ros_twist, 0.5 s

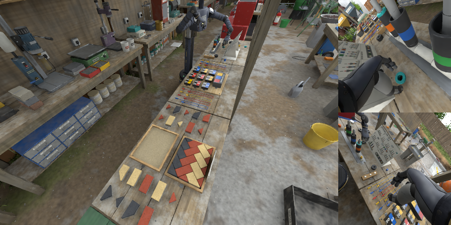R 371 -480 423, 0 1 -100, 71 71 0, 27, tips 15 26 124, 23 68 126, 7 68 125, -10 40 66, -21 39 59. L 435 173 40, 1 0 -100, -7 100 0, 54, tips 15 -12 125, 24 -81 126, 7 -82 126, -10 -40 66, -21 -39 59. Base. Camera 1362 -2132 959, -49 49 -72, 75 66 -5

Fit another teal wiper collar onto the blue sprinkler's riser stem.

right_twist: {linear: {x: 0.000, y: 0.000, z: 0.000}, angular: {x: 0.00, y: 0.00, z: 0.00}}
right_gripper: {position: 0.027}
right_thumb: {thumb_x: 0.000, thumb_y: 0.000, thumb_z: 0.000}
right_index: {index_x: 0.000, index_y: 0.000, index_z: 0.000}
right_middle: {middle_x: 0.000, middle_y: 0.000, middle_z: 0.000}
right_ring: {ring_x: 0.000, ring_y: 0.000, ring_z: 0.000}
right_little: {little_x: 0.000, little_y: 0.000, little_z: 0.000}
left_twist: {linear: {x: 0.002, y: 0.000, z: -0.041}, angular: {x: 0.00, y: 0.00, z: 0.00}}
left_gripper: {position: 0.043}
left_thumb: {thumb_x: 0.000, thumb_y: -0.013, thumb_z: 0.000}
left_index: {index_x: 0.000, index_y: 0.009, index_z: 0.000}
left_middle: {middle_x: 0.000, middle_y: 0.010, middle_z: 0.000}
left_ring: {ring_x: 0.000, ring_y: 0.000, ring_z: 0.000}
left_little: {little_x: 0.000, little_y: 0.000, little_z: 0.000}
cmd_vel: {linear: {x: 0.000, y: 0.000}, angular: {z: 0.000}}
